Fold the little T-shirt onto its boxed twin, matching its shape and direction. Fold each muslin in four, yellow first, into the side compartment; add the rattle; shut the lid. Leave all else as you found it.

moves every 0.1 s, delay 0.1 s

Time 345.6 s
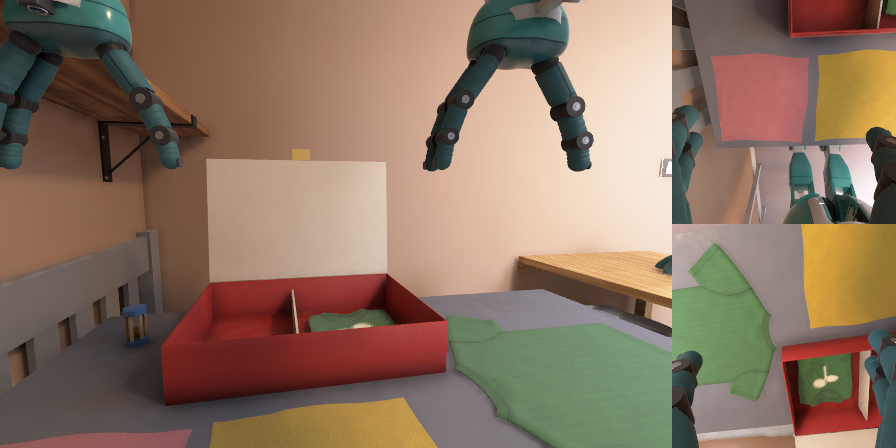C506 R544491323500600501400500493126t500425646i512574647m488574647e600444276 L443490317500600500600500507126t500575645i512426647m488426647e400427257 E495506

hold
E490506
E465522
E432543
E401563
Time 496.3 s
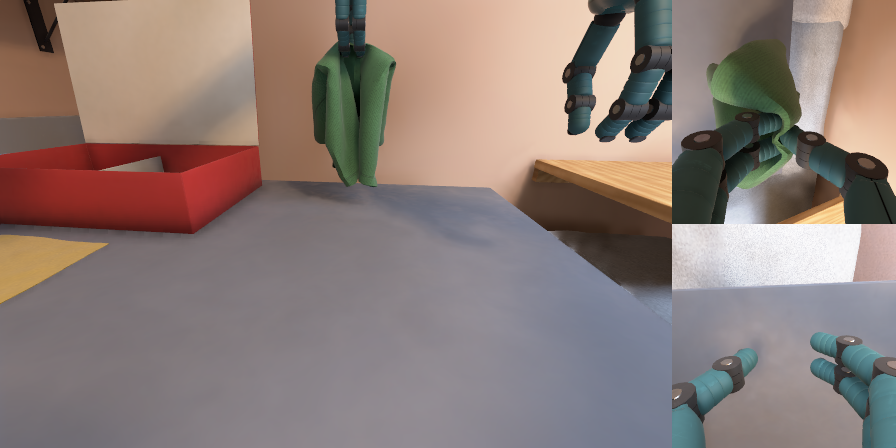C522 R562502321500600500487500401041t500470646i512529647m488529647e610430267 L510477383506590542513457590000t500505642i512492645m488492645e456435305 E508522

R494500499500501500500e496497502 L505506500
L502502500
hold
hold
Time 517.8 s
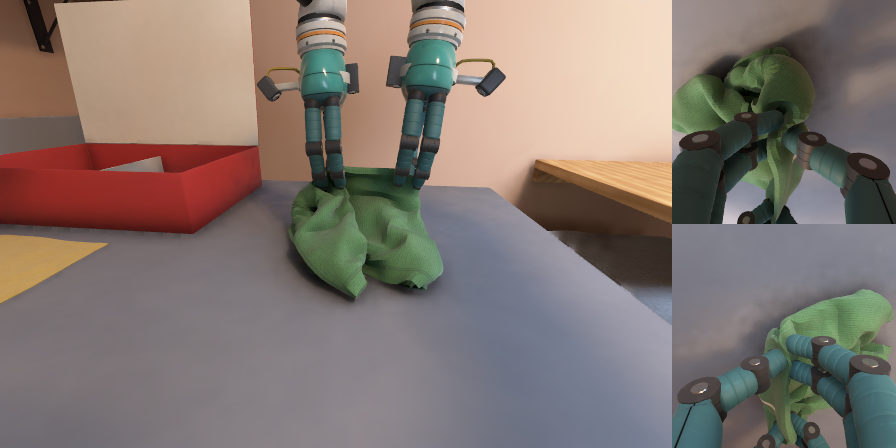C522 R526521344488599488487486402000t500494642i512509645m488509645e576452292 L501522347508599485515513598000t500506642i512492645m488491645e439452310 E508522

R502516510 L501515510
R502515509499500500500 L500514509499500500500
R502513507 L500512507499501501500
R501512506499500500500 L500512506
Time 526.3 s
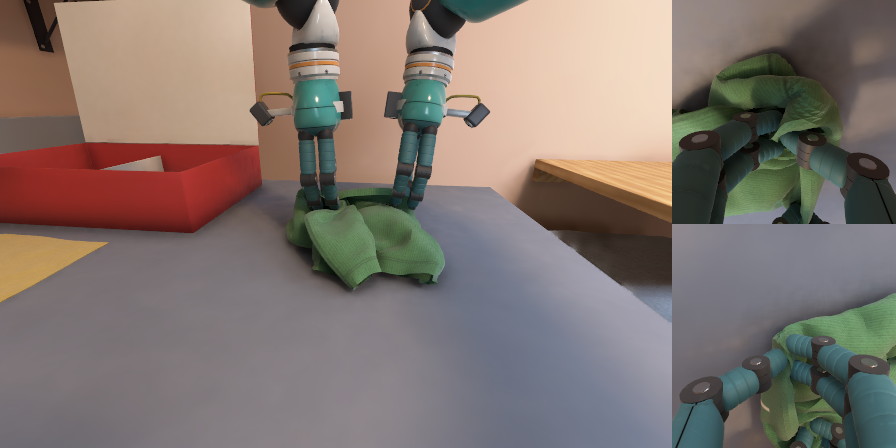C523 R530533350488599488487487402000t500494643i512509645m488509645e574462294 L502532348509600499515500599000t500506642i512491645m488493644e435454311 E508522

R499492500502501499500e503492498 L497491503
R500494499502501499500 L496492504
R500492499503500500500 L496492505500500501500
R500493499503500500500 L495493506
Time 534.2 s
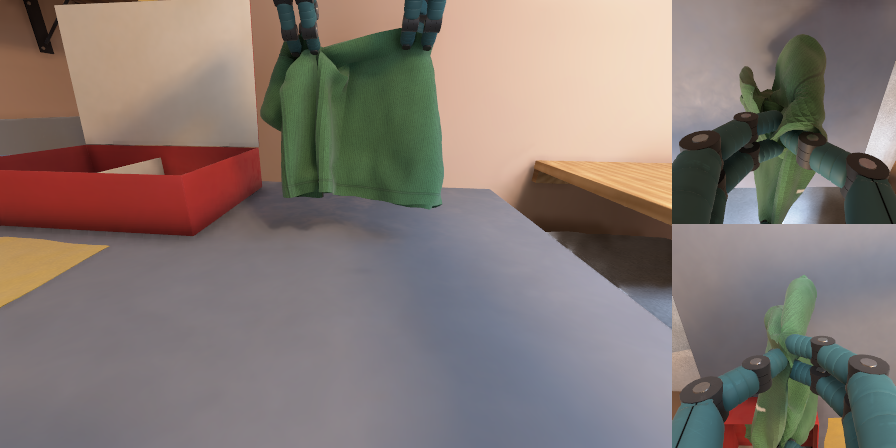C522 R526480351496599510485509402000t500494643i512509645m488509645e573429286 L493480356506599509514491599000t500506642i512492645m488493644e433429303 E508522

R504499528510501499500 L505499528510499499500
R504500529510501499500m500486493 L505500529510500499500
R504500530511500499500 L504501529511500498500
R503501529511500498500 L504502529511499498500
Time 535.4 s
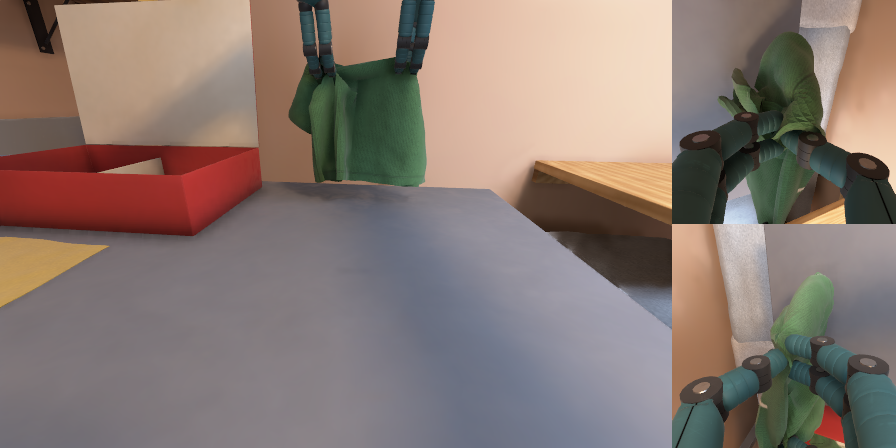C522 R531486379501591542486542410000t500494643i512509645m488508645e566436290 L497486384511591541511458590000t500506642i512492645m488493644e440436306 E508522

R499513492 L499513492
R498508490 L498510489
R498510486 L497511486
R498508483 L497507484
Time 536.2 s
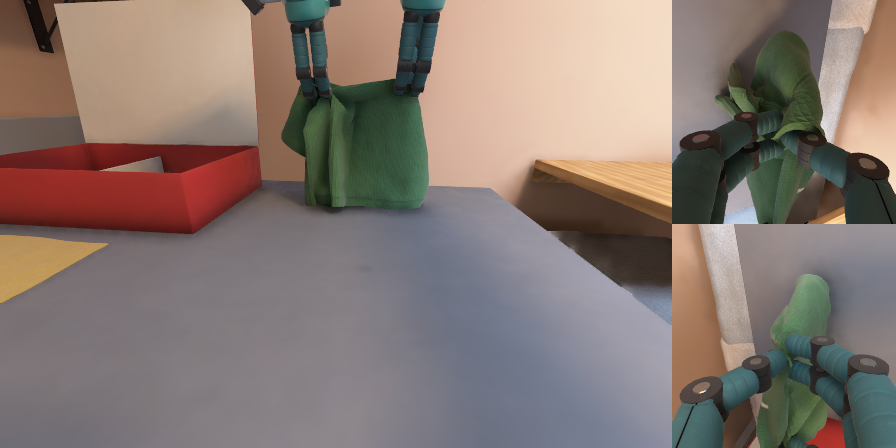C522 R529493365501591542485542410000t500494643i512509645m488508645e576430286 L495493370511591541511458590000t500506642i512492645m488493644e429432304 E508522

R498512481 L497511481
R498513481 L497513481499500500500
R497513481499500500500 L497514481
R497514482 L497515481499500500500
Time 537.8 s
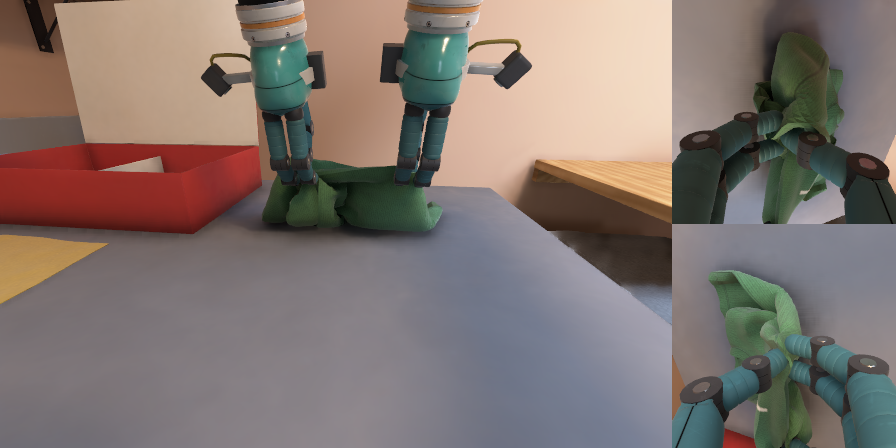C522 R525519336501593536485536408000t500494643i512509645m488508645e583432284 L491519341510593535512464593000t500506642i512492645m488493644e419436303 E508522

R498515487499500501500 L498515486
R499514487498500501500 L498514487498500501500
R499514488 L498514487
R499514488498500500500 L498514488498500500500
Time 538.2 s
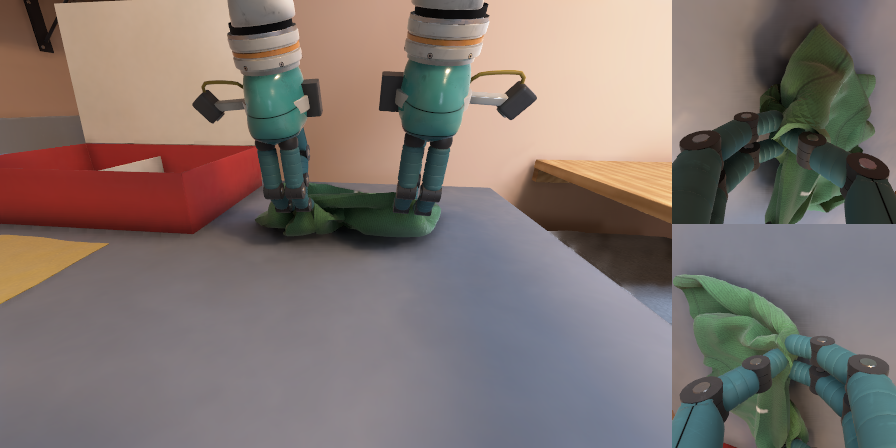C522 R524526330500594534485534407000t500494643i512509645m488508645e583434285 L490526335509594532512467593000t500506642i512492645m488493644e419439304 E508522

R499513489498500500500e497503502 L498513489498500500500e500502501
R499512489498500500500 L498512489498500500500
R499510490 L499511490498500500500
R499507494499500500500 L499507494
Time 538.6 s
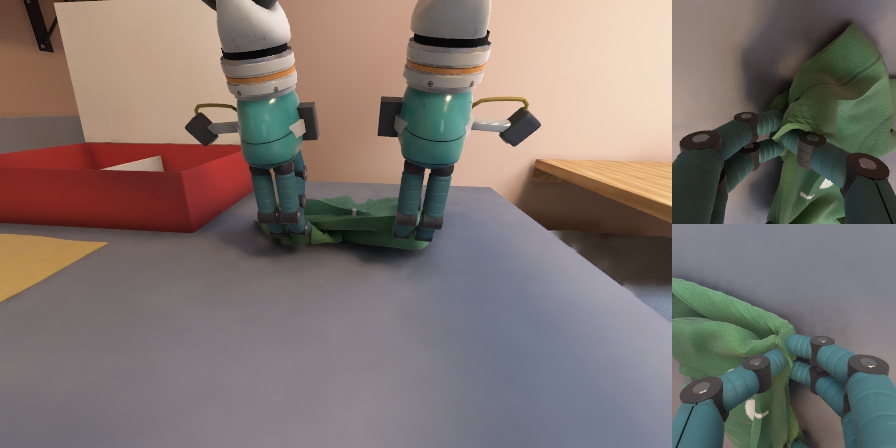C523 R527536327500595532484532406000t500494643i512509645m488508645e586441287 L493536332510595530513469594000t500506642i512492645m488493644e422446306 E508522

hold
hold
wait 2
R500500499499499501500t500514492i500487494m500488494 Lt500487493i500512495m500511495
R499500499498499501500t500505498i500495498m500495498 L500501500499500501500t500496498i500504498m500503499
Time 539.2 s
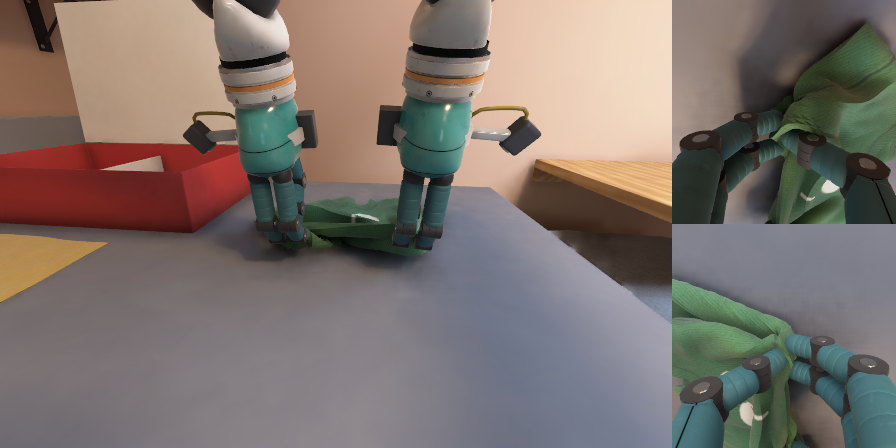C522 R523531326500595531485531406000t500494643i512509645m488508645e583436287 L489531330510595530512469594000t500506642i512492645m488493644e419441304 E508522

R499500499498500501500t500492502i500505501m500505501 L500501499498500501500t500508502i500494501m500493502
R500500499498500501500t500489503i500507502m500507502 Lt500511503i500492502m500491502
R500500498498500500500t500484502i500512501m500512501 L500500499498500500500t500516503i500488502m500486502
R500500499498500500500t500490502i500506501m500506501 L500500499498500500500i500493501m500493501
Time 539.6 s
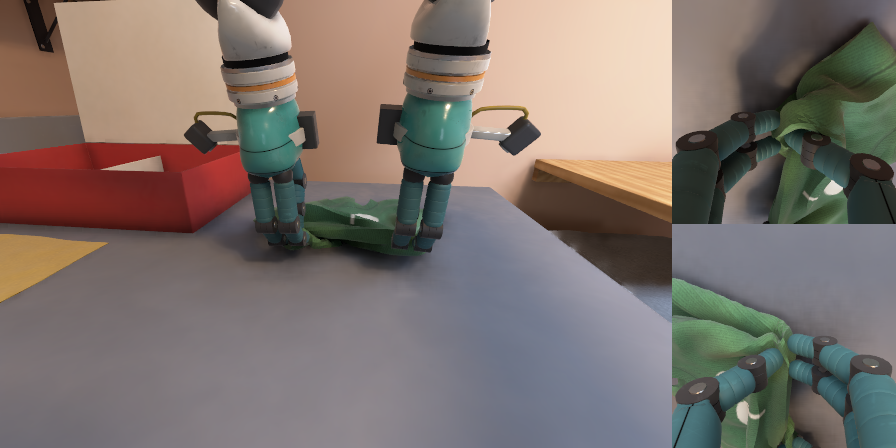C522 R523531325499596528485527405014t500484645i512515647m488515647e583437286 L489532330509596527512472595014t500516645i512485647m488485646e419441305 E508522

R499500499t500491500i500508500m500508500 L500500499498500500500t500513501i500492500m500492500
R500500499498500501500t500497500i500504500m500504500 L500500499498500500500t500504500i500496500m500496500
R500500499t500495500i500506500m500507500 L500500499498500500500t500504500i500494500m500494500
R500501499498500500500t500497500m500504500 L500500499498500501500m500495500
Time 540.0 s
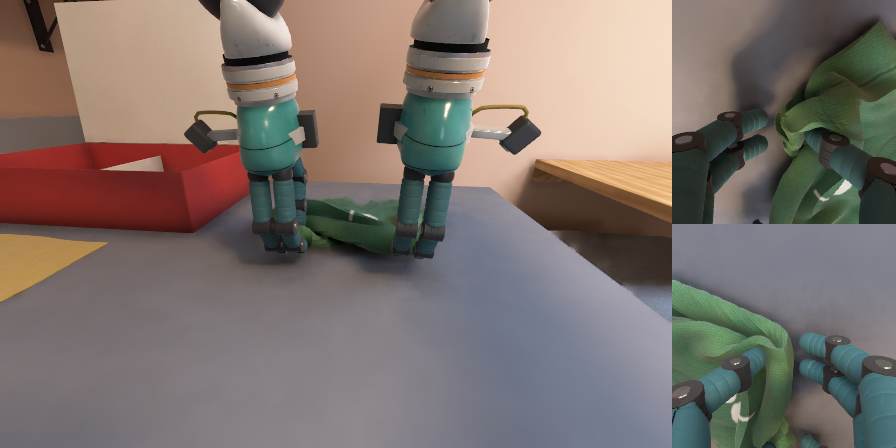C522 R523531324498597526485525404028t500477646i512522647m488521647e584437286 L489532329509597524512475596030t500526646i512478647m488478647e419441305 E508522

R500501498498500500500t500497500i500504500m500504500 L500501499
R500499498498500500500i500502500 L500500498498500500500i500498500
R499494496498499500500 L500494496498500500500
R499489494497499500500 L499488493497500500500
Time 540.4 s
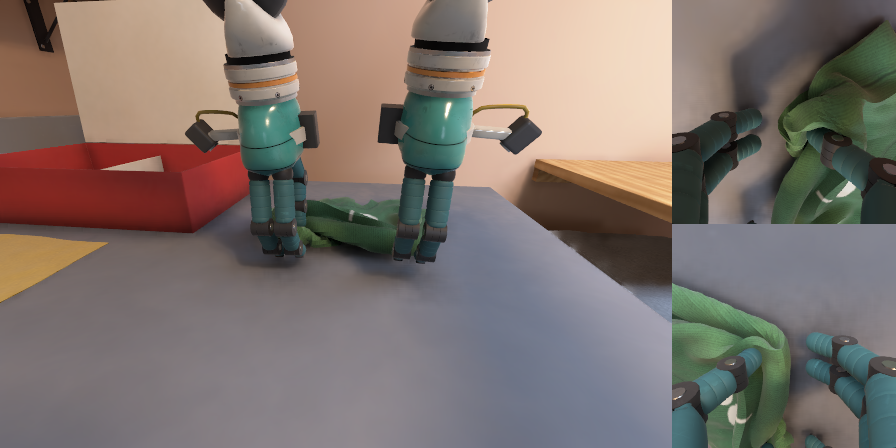C522 R523531323498597522485522404035t500473646i512526647m488526647e584437286 L489531328508597521513478597036t500527646i512474647m488474647e419440304 E508522

R499485493497500501500 L499484493497500500500
R499483494496500501500 L499483495496500501500
R501481500496500500500 L499481501496501501500
R503479507496500500500 L497480507496501501500
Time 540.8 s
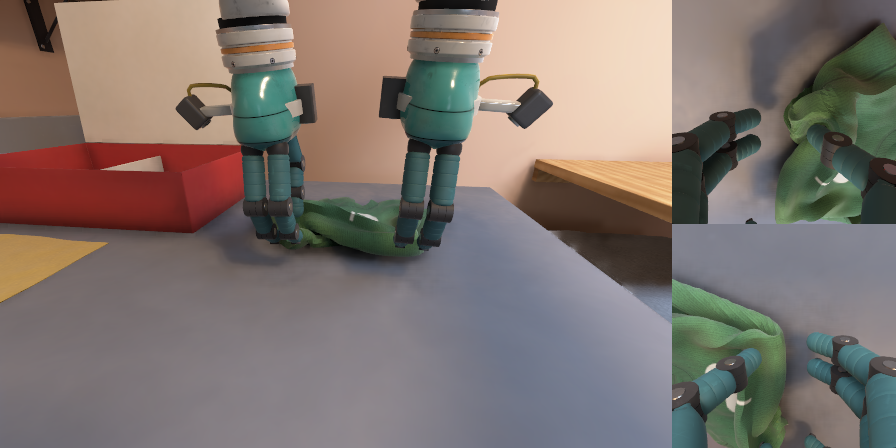C522 R522525321497598518485517403035t500473646i512526647m488526647e586434285 L489525326507598517513482598036t500527646i512474647m488474647e417437303 E508522

R505479514495500501500 L495479516495500501500
R506480519495499501500 L493480522495500501500e500495498
R507486523495499501500e497501502 L493486526496500500500e501497499
R507491525495500501500 L493492527496500500500
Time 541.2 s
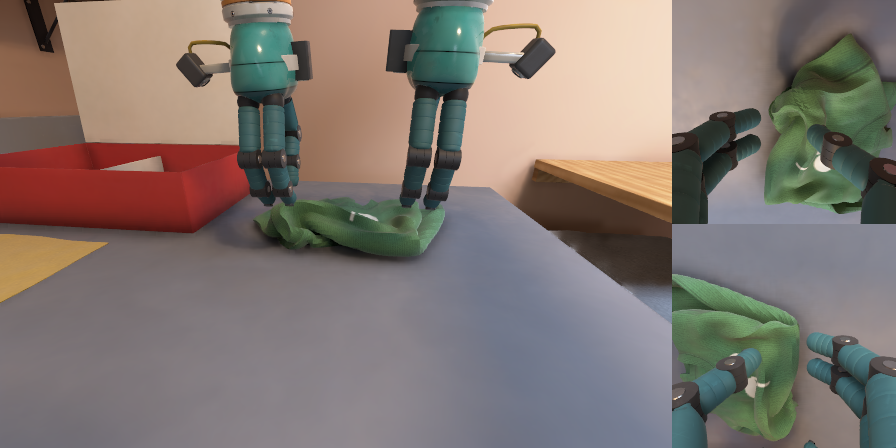C522 R525515329496599510486510401035t500473646i512526647m488526647e586433284 L486515335507599510514490598036t500527646i512474647m488474647e417435302 E508522

R506497525496500500500 L494497526496500501500
R505500524497500500500 L496500525497500501500
R506501524497500500500 L497501525497500501500
R505501524497500501500 L497502525497500501500
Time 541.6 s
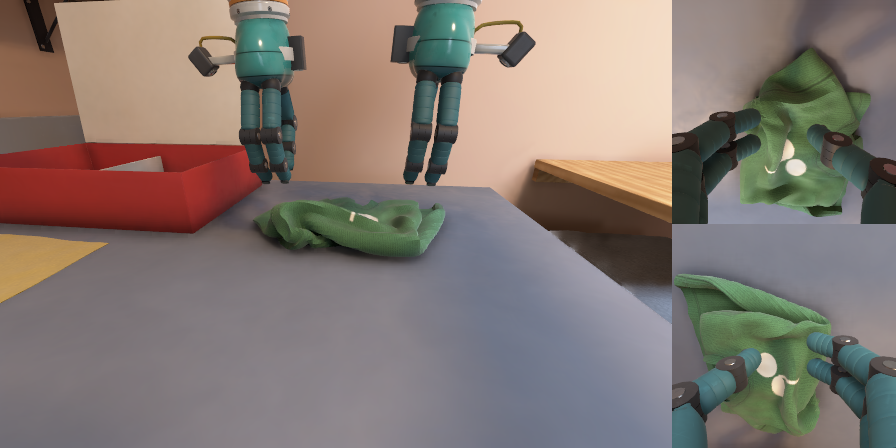C522 R527515338495600505486504401035t500473646i512526647m488526647e583438287 L484515344506600504514495599036t500527646i512474647m488474647e420439304 E508522

R505502523498500501500 L498502524498500500500
R505502521498500500500 L498502522498500500500
R504503518 L498502519
R503503515499500500500 L499503516499500501500
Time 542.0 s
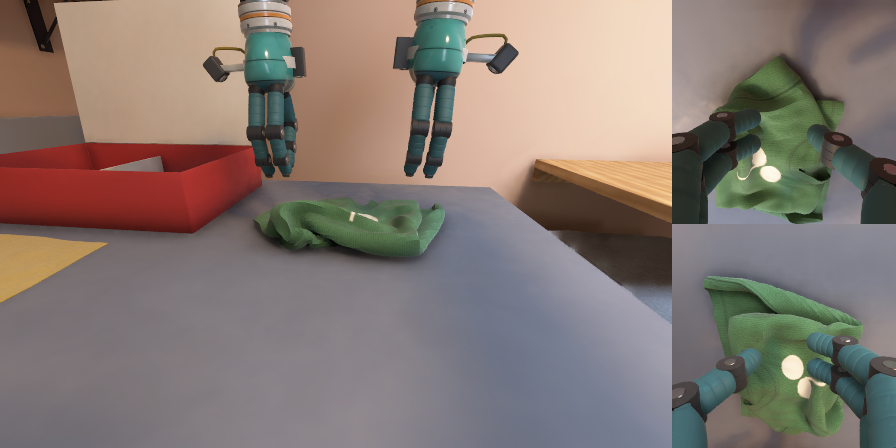C522 R530515347495600501486500401035t500473646i512526647m488526647e578443290 L483515354505600500514499599036t500527646i512474647m488474647e425443307 E508522

R502501509 L500502510
L501500504500500500500
hold
hold
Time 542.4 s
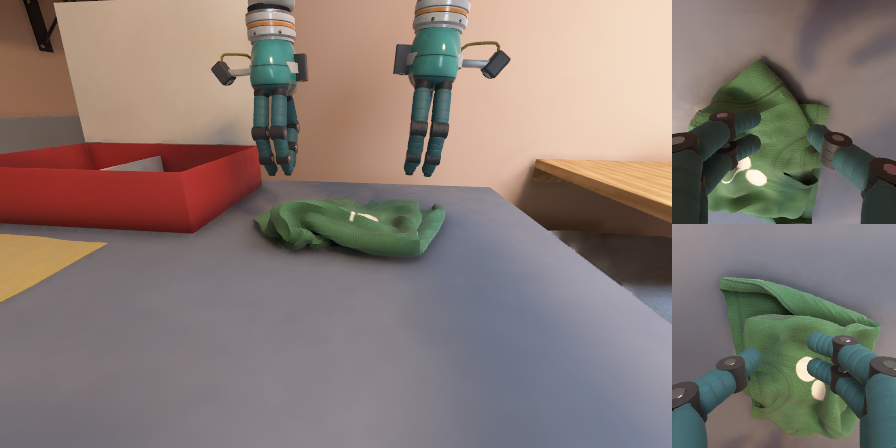C522 R530516350495600500486500401035t500473646i512526647m488526647e576445291 L483516357505600499514500599036t500527646i512474647m488474647e427444307 E508522

R500503502t500499500i500501500m500501500 L499503499500496500500t500501500i500499500m500499500
R500507504 L498507499500491501500
R499509506 L498510498500487501500
R500509507 L498511497500485501500
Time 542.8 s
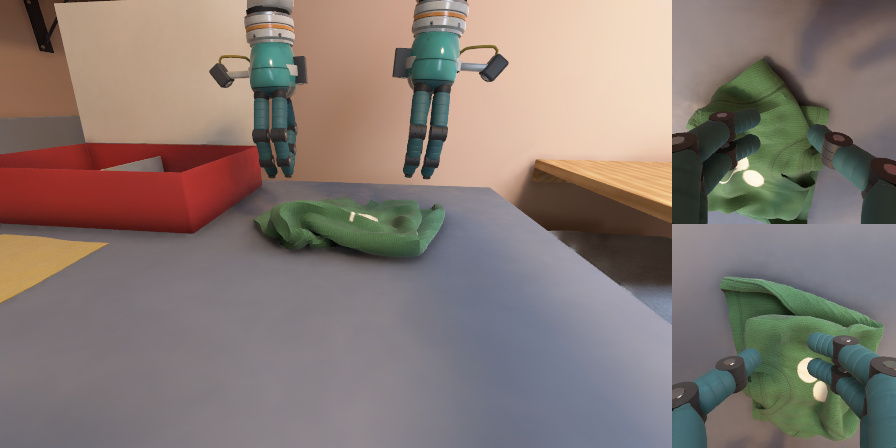C522 R530518352495600501486500401037t500472646i512526647m488527647e575446291 L483518357504600500503500600037t500528646i512473647m488473647e427445308 E508522

R500511507 L497511497500484501500
R500512508 L497512498500483501500
R499512509 L497513497499482501500
R499512508 L498514497499481501500
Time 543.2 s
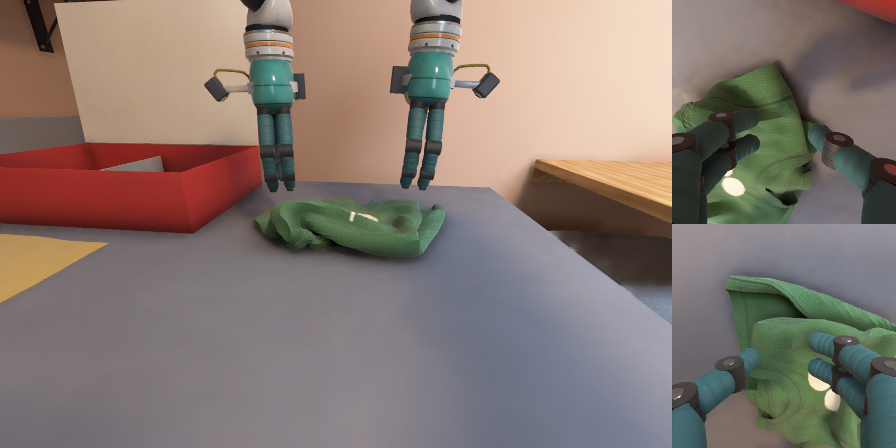C522 R530523356495600501486500401037t500472646i512527647m488527647e572451293 L481524356502600500477500597038t500528646i512473647m488473647e427446308 E508522

R500512507 L498513497500483502500e505499501
R500510507 L498511498500485502500
R500508506 L499508498500487501500
R499508504 L498508498500489500500
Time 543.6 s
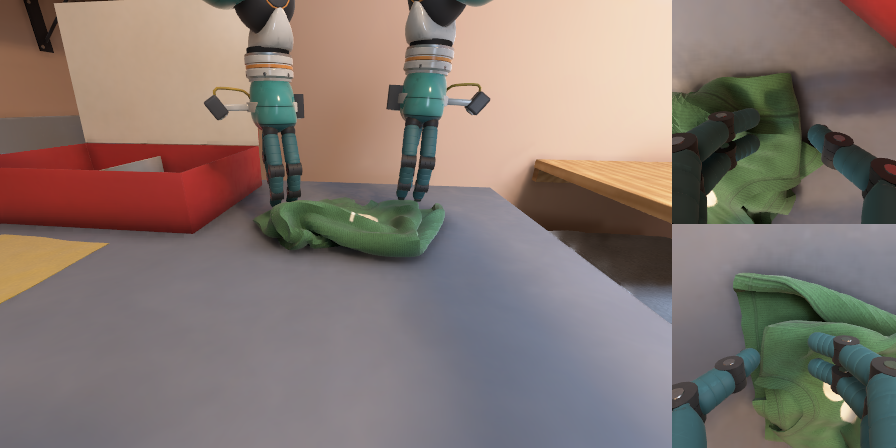C522 R530527358495600501486500401037t500472646i512527647m488527647e568455294 L481528355500600500457500590038t500528646i512473647m488473647e428446308 E508522

R500504503 L499505499500494500500
hold
R500500500
hold
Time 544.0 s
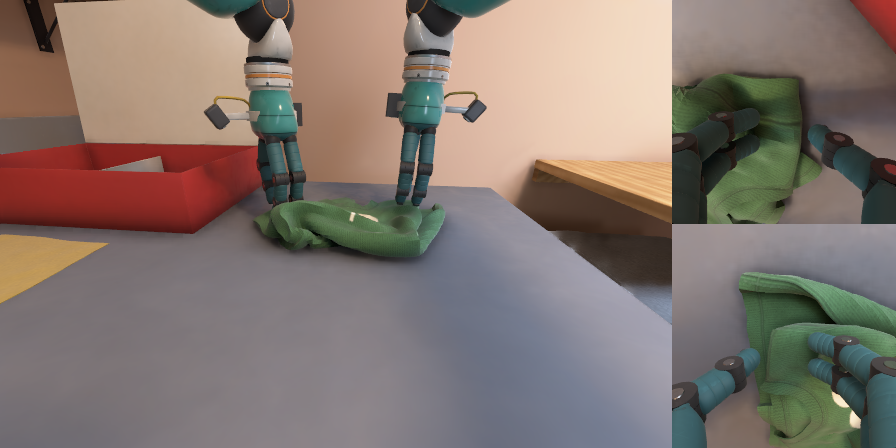C522 R530529359495600501486500401037t500472646i512527647m488527647e567456294 L480530355500600500450500587038t500528646i512473647m488473647e428446308 E508522

hold
R500503500 L500502500
R500506500 L500505500
R500509499 L500508500
R500509499500501500500 L500509500
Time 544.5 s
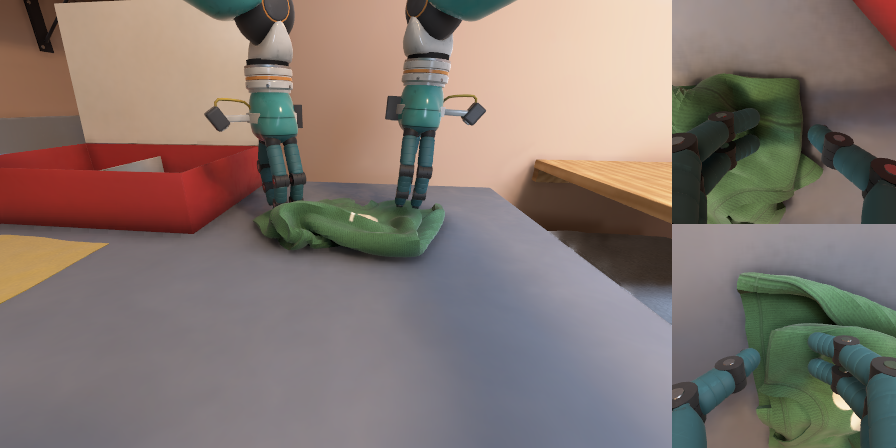C522 R530530359495600501486500401037t500472646i512527647m488527647e567457294 L480531355500600500450500587038t500528646i512473647m488473647e428447308 E508522

R500509500 L500508500
R499507500t500501500i500499500m500499500 L500506500t500499500i500501500
R500504499t500505499i500497499m500497499 L500504500t500496499i500504499m500503500
R500501499t500504500i500496500m500496500 L501503500t500496500i500504500
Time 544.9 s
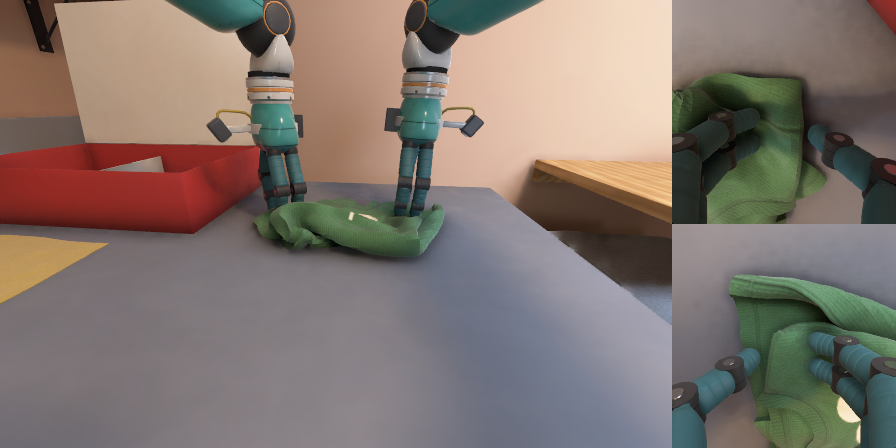C522 R530534359495600501485500401035t500474646i512526647m488526647e567459294 L481534354500600500450500587036t500527646i512474647m488474646e429449309 E508522

Rt500505499i500496499m500496499 L501503499t500495499i500504499m500503500
R500500499t500510497i500492498m500492498 Lt500488496i500510497m500509498
Rt500501500i500499500m500499500 L500502500t500480492i500516495m500515496
R500500499t500508498i500494499m500494499 L500502499t500479492i500517495m500517495
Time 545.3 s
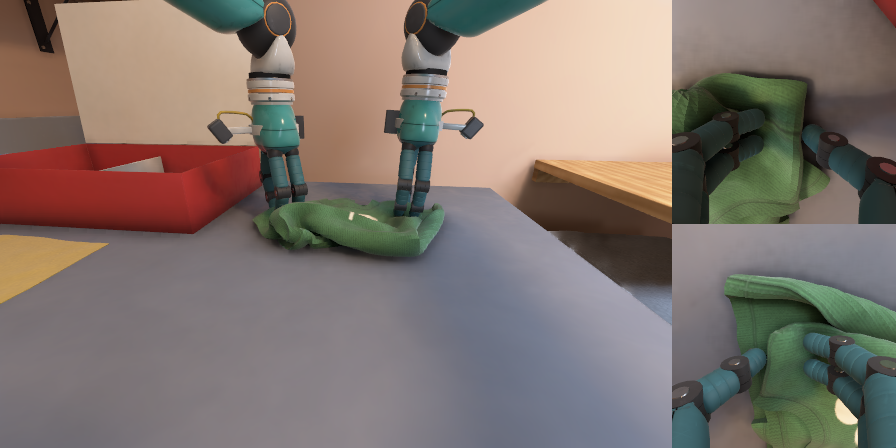C522 R530534358495600501485500401022t500481644i512520645m488520645e568458294 L481534354501600500451500587021t500518643i512481645m488479645e429449309 E508522

Rt500515495i500488497m500488497 Lt500485494i500513496m500514496
R500499499t500521491i500483494m500484494 L500500499t500491498i500509498m500510498
R500499499t500517493i500485495m500485495 L501499499t500494499m500507499
R500500499t500510496i500489497m500489497 Lt500493498
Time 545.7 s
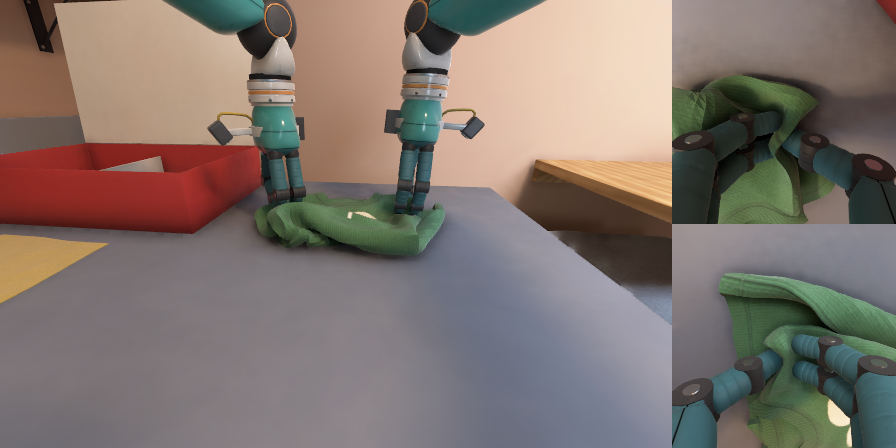C522 R530534358495600501485500401000t500495639i512509642m488510642e569458294 L481534354500600500450500587000t500505640i512491643m488491643e429448309 E508522

R500500499t500508497i500492498m500492498 L501500499t500493498i500508498m500507498
R500500498t500509496i500491497m500491497 L501500498t500492497i500509498m500508498
Rt500511495i500490496m500490496 Lt500491496i500509497
R500500499 L501500499t500489495i500511496m500510496
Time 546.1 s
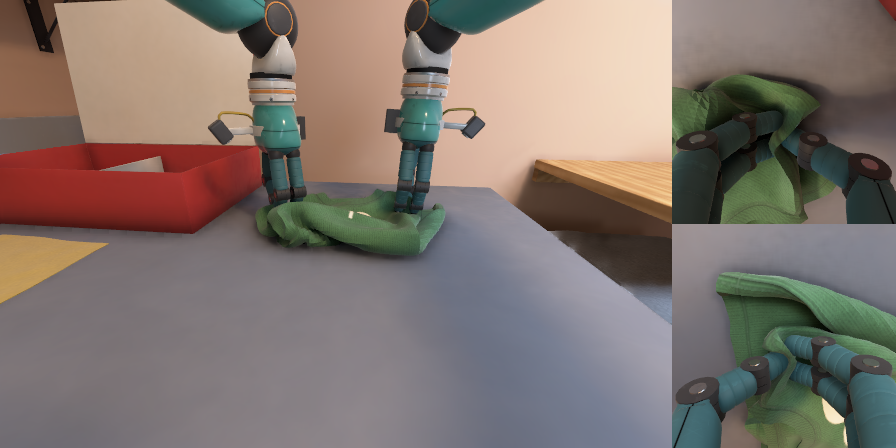C522 R530534357495600501485500401000t500495640i512508643m488509643e569458294 L481534353500600500451500587000t500506641i512492644m488491644e429448309 E508522

R500500499t500512495i500489496m500489496 L501501499t500487494i500512495m500512495
R500500498t500512494 Li500513494
Rm500488496 L501500498t500486493m500512495
R500500499t500513493i500487495 Li500514494m500513495
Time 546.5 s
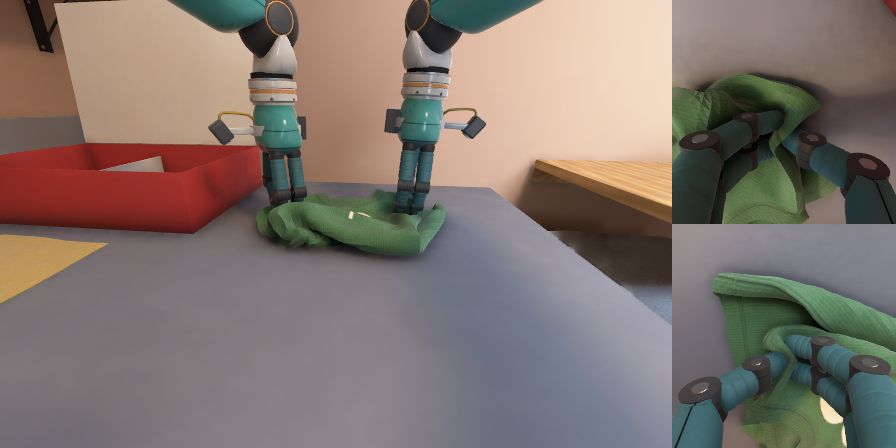C522 R530534356495600501485500401000t500495641i512508644m488508644e570457294 L482534353500600500450500587000t500505642i512492645m488492644e429448309 E508522

Rm500487495
Rt500514493 Lt500485492m500513494
Ri500487494
Rm500487494 Lm500513494
Rt500515492
Ri500486494 Li500514493
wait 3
R500493499m500486494 L500493500500502500500
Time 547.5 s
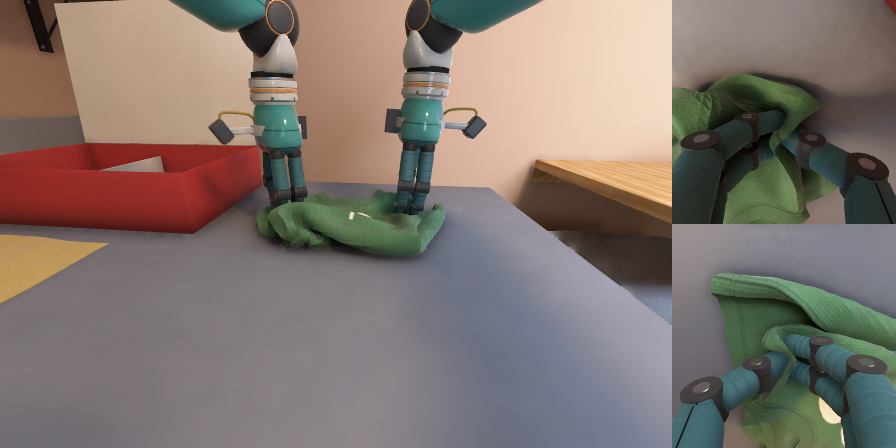C522 R530534356495600501485500401000t500495642i512508645m488508645e570457294 L482534352500600500450500587000t500505642i512492645m488492645e429448309 E508522

R500486498 L500486499500505500500
R500480497 L500480498500507500500
R500478495 L499478498500507500500
R500476493500499500500 L499477498500508500500
